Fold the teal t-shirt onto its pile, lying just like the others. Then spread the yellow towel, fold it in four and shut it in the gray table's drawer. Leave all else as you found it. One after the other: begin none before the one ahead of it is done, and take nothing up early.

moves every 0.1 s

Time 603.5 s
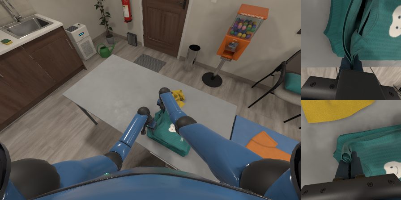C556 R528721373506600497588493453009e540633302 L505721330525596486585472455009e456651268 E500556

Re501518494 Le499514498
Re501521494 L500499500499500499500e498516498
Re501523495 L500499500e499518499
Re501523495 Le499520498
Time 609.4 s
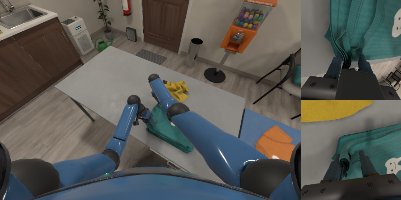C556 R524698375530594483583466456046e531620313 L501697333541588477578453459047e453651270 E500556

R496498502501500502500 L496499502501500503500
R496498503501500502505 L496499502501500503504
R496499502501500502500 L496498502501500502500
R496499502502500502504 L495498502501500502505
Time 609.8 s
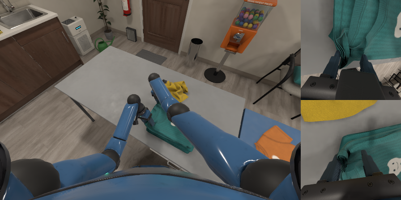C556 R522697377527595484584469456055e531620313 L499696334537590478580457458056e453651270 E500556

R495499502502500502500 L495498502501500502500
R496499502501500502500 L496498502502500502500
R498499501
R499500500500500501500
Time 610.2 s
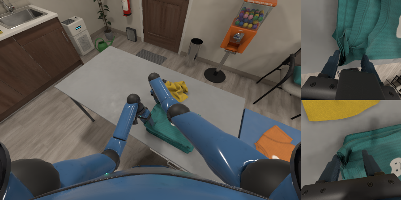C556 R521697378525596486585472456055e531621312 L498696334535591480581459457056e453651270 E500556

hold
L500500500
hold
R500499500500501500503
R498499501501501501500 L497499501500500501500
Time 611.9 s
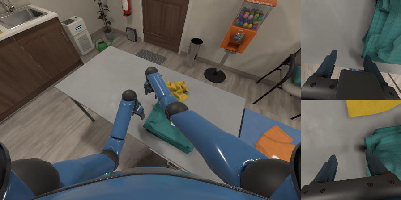C556 R503688388500600500588500453070e529618313 L479689345510599502588492453068e452651270 E500556

R490486505502500504500 L488489507509499505500
R490487505502500504500 L489490506509500504500
R491488505502500504500 L490491505508500503500
R493490504502500503500 L492493504506499503500
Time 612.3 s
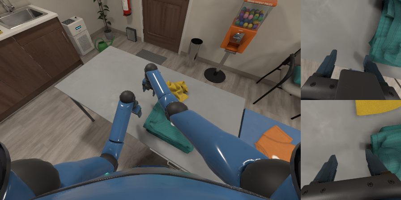C556 R498683390494600503588507453070e529618313 L474685348505599515588503453068e451652267 E500556

R496493503501500502500 L494495503504499503500
R498497501 L498497502502500501500
hold
hold
hold
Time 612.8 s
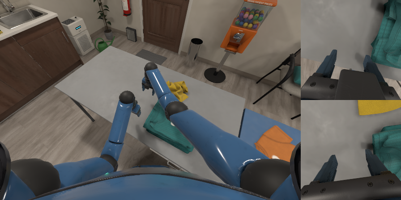C556 R497681391493600504588508453070e528618314 L473684349503598517588505453068e451652266 E500556

R503499498501503501500 L498499499
R507498496501506501500 L496498498500499500500
R512497493501509500500 L494498497
R516495491502512500497 L493498497501498501500
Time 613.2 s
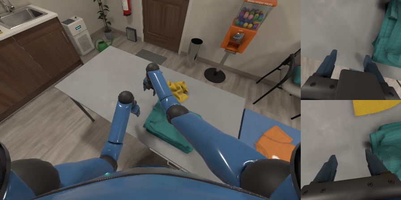C556 R501681389493600506584509446070e531623310 L471683348503598517589505454068e450652265 E500556

R518496489502515501500 L492497496501497501500
R520496488502516501500 L491496496501498500497
R521495488502517501500 L490496496501498500500
R520495488502517501495 L490497496500497500496
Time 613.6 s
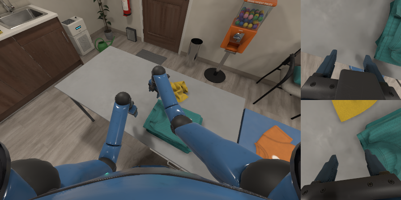C556 R509679384493599511568513428067e536632302 L467682347502598519590507458066e449653263 E500556

R520495488501516500500 L490497496500497500500
R521496489501516500500 L490496496501498500500
R520496489502516501500 L490496496501498500500
R520495488502516501497 L490497496500498500497
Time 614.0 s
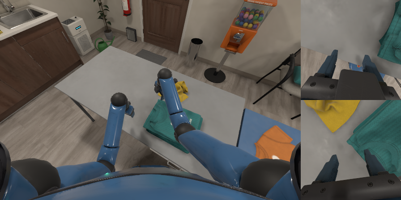C556 R518677379495599516547516413064e540638295 L463680345501598520592507461064e448653260 E500556

R521495488502517500500 L491497496500497500500
R521495488502517500500 L491496496501497500500
R521495488502516501500 L490497496501498501500
R522496486502516501497 L490497497501498501497
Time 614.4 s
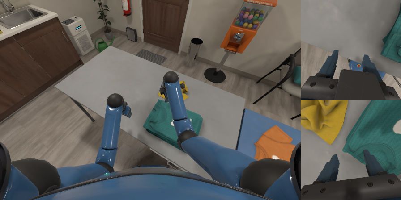C556 R528674374499598520523519405061e544643288 L458679343500598521593507465061e447654259 E500556

R526499482501516502500 L490498497
R531501478501516502500 L489499496
R533501476501516502500 L489500496
R532501476500517503500 L490500497
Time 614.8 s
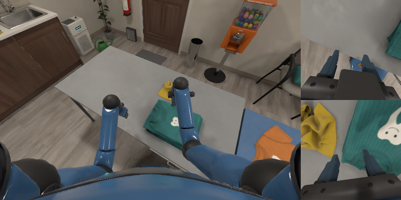C556 R541674364501598522498522402058e549648278 L453679342500598521594508466058e446654257 E500556

R532502476500517503500 L490499497
R532502476501516502496 L489500497500500500496
R532501476501516502500 L489500497
R532501476501516502495 L490500497500500500495
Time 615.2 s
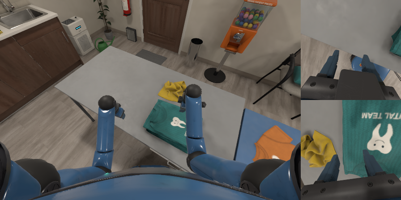C556 R555675353502597523472523407058e553652267 L449679341500598521594508466058e446654255 E500556

R532502476500516502500 L489500497
R532502475500517503500 L489499497
R532502475501517503500 L489499497
R532501476501516502497 L490500497500500500497
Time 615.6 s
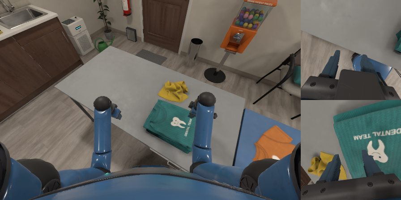C556 R569676342504597523448522417053e555654257 L444679339500598522594507466053e445654254 E500556

R529501478500515502500 L491500497
R526501481500513502500 L492500497
R520501485500510501500 L493500498
R514501490500507500500 L495500499
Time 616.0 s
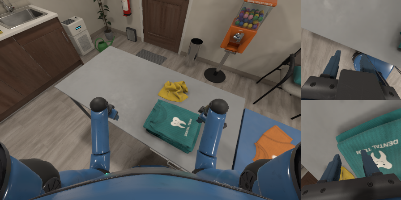C556 R580676334505597523432520429050e555654252 L440679338500598522594507466050e445654253 E500556

R508500495500504500500 L497500499
hold
hold
hold
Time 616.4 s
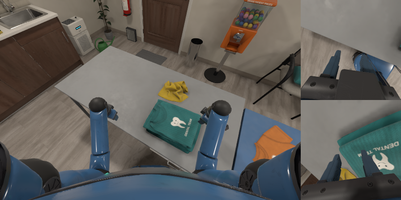C556 R583676332506597523430520432050e555654251 L440679338500598521594507466050e445654253 E500556

B501502497
B503507487
B507514473
B511521459
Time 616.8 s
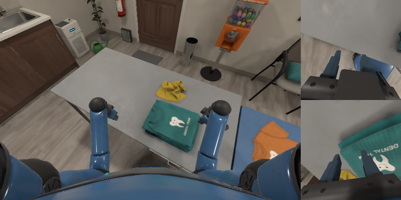C556 R582676333506597523430520432050e555654252 L439678339500598522594508466050e445654252 E500556

B514527448
B517532440
B519535433
B520536429
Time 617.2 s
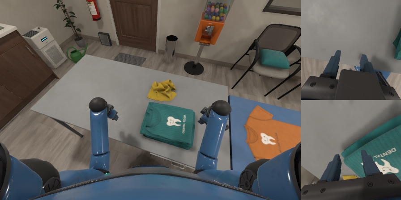C556 R583676332506597523430521432050e557654252 L440679338500598522594507466050e447654251 E500556

B520535429
B519533432
B517531437
B515528445
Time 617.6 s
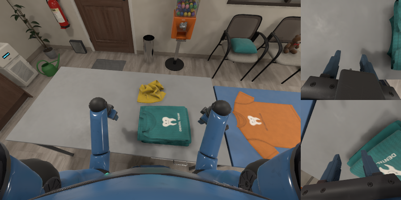C556 R583676332506597523430520432050e557654251 L440679338500598521594507466050e446654251 E500556

B512523456
B508516468
R501500499 B504509482
hold
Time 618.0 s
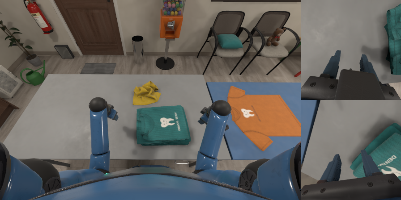C556 R583676332506597523430521432050e556654250 L440679338500598521594507466050e446654252 E500556

hold
hold
hold
hold
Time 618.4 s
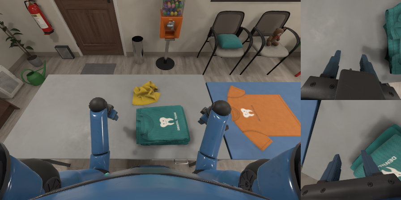C556 R582676332506597523430520432050e555654251 L439679338500598522594508466050e444654253 E500556

R496499504500497499500 L500500503500502500500
R493499507500494498500 L503499505500504501500
R490499511499491497500 L506498508500506501500
R487499514499489496497 L507498511500507502497
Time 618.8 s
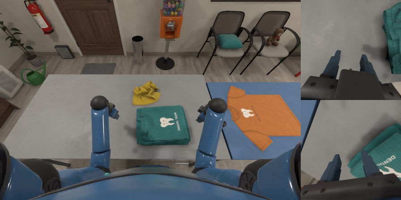C556 R579676336507597523438522425050e555654253 L441678341500598521591509460050e445654255 E500556

R484499516499487496500 L507498513500508502500
R483498518499485496500 L508498513500509502500
R482498519499484496500 L508497514500510502500
R482498519499484495500 L508497514500510502500
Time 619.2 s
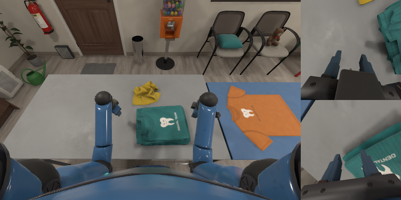C556 R571675344508597523459524412047e556653259 L445677347500598521584512447047e445653261 E500556

R482498519499484495500 L508497514500510502500
R482498518499485496500 L509498514500510502500
R482498518500485496500 L509498514500510502500
R483498519500485495497 L508497514500510502497
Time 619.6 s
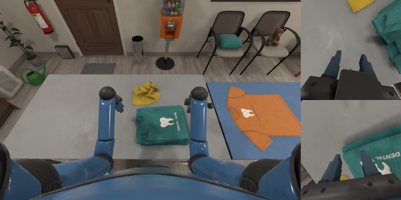C556 R563675352510597524483525405047e554652266 L449676353500598521574514434047e446652267 E500556

R482498519499484495500 L508497513500510502497
R482498519499484495500 L508498513500509502500
R482499518499485495500 L508498514500509502500
R482498518499485496500 L508497514500510502500
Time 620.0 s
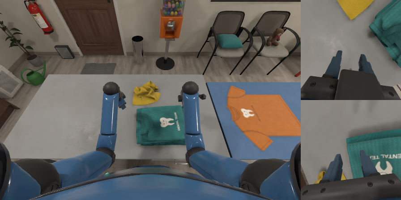C556 R555674361512596524508523403044e552650273 L452676359500598521563516424044e447650273 E500556

R483498519499485496500 L508497514500510502500
R482498519499484495500 L508497514500510502500
R482498519500484495500 L508497514500510502500
R482498519500485496500 L508498514500510502497
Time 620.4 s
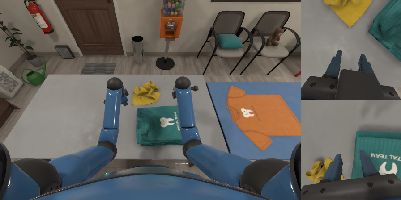C556 R548673370513596526533521408044e549647280 L456674366500598520550518415044e449648280 E500556

R482498518499485496497 L509498514501510502500
R482498518499484495500 L509497513500509502500
R482498519499484495500 L508497513500509502500
R482498519499485495500 L508498514500510502500
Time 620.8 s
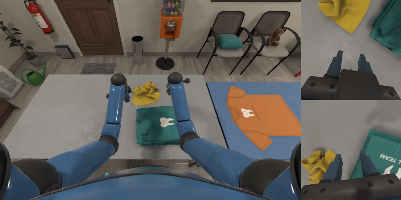C556 R540673378514595527556515418042e546644287 L460674372500598521536519409041e450645285 E500556

R482498518499485495500 L508497514500510502500
R482498519500485496500 L508497514500510502500
R482497519500485496500 L508498514500510502500
R482497519499484495500 L508497514500510502497
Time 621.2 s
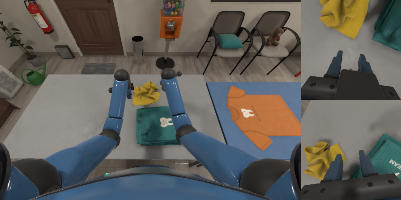C556 R531672387514595529574509434041e542639294 L464673378500598520521520404041e452642291 E500556

R482498518499484495500 L508497513500509502500
R482498518499485496497 L508497513501509502500
R484498517499486496500 L508497513501509502500
R485498515500488496500 L507498511500508501500
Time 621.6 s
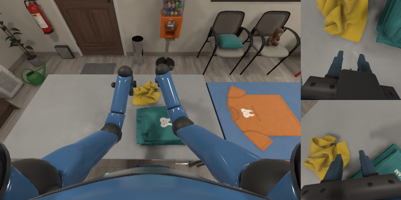C556 R524671395514594530588502452040e537633301 L467672384500598521506521402038e454639296 E500556

R488499511500490497500 L505498508500506501500
R492499508500493498500 L503499505500504501500
L502499503
R499499501500499500500
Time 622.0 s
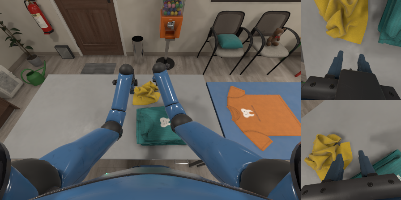C556 R521671398514594531592500460038e535630304 L469671386500598521501521402038e455637299 E500556

R500499500
hold
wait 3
R501499499
hold
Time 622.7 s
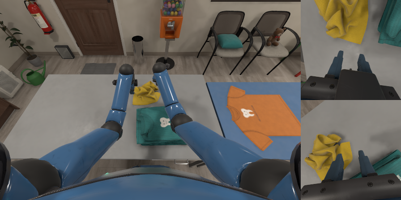C556 R521671398514594531592500460038e535630304 L469671386500598521501521402038e455637299 E500556

hold
R500500500
hold
R500502500 L500502500
R500507500e500508500 L500508500e500508500
